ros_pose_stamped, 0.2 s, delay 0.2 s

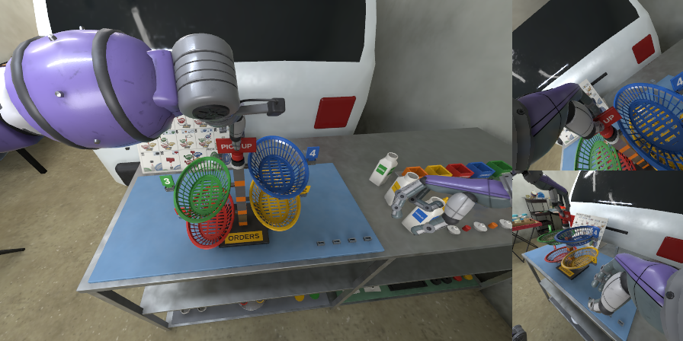R 309 -332 1054, -17 47 -87, 94 34 1, 23, tips 15 28 125, 24 66 125, 6 66 125, -10 40 66. L 493 -5 1134, 14 -2 -99, -99 7 -14, 0, tips 15 -41 123, 23 -54 125, 5 -54 125, -10 -44 55. Base. Head -6 44. Camera 133 -9 1389, 72 -8 -69, -11 -99 0
right_pose: {position: {x: 0.3086, y: -0.3315, z: 1.0539}, orientation: {x: -0.554, y: -0.791, z: -0.150, w: 0.210}}
right_gripper: {position: 0.0235}
right_thumb: {thumb_x: 0.0152, thumb_y: 0.0275, thumb_z: 0.1245}
right_index: {index_x: 0.0241, index_y: 0.0659, index_z: 0.1251}
right_middle: {middle_x: 0.0061, middle_y: 0.0661, middle_z: 0.1253}
right_ring: {ring_x: -0.0099, ring_y: 0.0403, ring_z: 0.0656}
left_pose: {position: {x: 0.4929, y: -0.0046, z: 1.1337}, orientation: {x: -0.680, y: 0.730, z: -0.055, w: 0.045}}
left_gripper: {position: 0.0000}
left_thumb: {thumb_x: 0.0149, thumb_y: -0.0407, thumb_z: 0.1231}
left_index: {index_x: 0.0229, index_y: -0.0541, index_z: 0.1249}
left_middle: {middle_x: 0.0051, middle_y: -0.0538, middle_z: 0.1251}
left_ring: {ring_x: -0.0102, ring_y: -0.0435, ring_z: 0.0553}
base: {forward: 0.0000, left: 0.0000, turn_left: 0.000}
head: {pan: -0.108, tilt: 0.760}

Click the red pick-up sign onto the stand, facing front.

right_pose: {position: {x: 0.3100, y: -0.3316, z: 1.0544}, orientation: {x: -0.554, y: -0.791, z: -0.150, w: 0.210}}
right_gripper: {position: 0.0237}
right_thumb: {thumb_x: 0.0152, thumb_y: 0.0269, thumb_z: 0.1243}
right_middle: {middle_x: 0.0061, middle_y: 0.0654, middle_z: 0.1253}
right_ring: {ring_x: -0.0099, ring_y: 0.0403, ring_z: 0.0657}
left_pose: {position: {x: 0.4929, y: -0.0034, z: 1.1352}, orientation: {x: -0.680, y: 0.730, z: -0.048, w: 0.042}}
left_gripper: {position: 0.0005}
left_thumb: {thumb_x: 0.0202, thumb_y: -0.0741, thumb_z: 0.1044}
left_index: {index_x: 0.0198, index_y: -0.0367, index_z: 0.1160}
left_middle: {middle_x: 0.0050, middle_y: -0.0353, middle_z: 0.1149}
left_ring: {ring_x: -0.0102, ring_y: -0.0435, ring_z: 0.0552}
base: {forward: 0.0000, left: -0.0001, turn_left: 0.000}
head: {pan: -0.110, tilt: 0.760}
